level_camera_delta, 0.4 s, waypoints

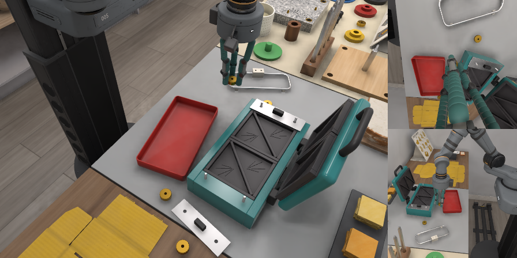R 107 524 621, 1 100 0, 90 -1 43, 25. Base. Camera 647, 1 77 64, 100 -1 0

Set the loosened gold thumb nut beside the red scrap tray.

R410507563500547501491
